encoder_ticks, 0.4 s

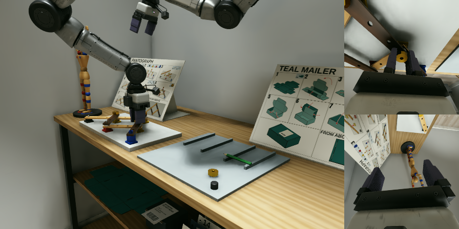R joints 54 -17 -57 73 39 -90 10, 494 236 396, 15 34 -93, -85 53 6, 94. L joints 40 49 -104 106 35 -56 -155, 270 246 65, 0 -1 -100, -81 -58 1, 24. Torso joints 542. Camera -702 146 336, 97 -3 -25, -3 -100 -1
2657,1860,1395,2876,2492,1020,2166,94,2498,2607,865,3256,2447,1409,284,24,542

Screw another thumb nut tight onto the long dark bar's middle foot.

2657,1860,1395,2876,2493,1019,2166,94,2538,2595,810,3254,2448,1421,186,35,542
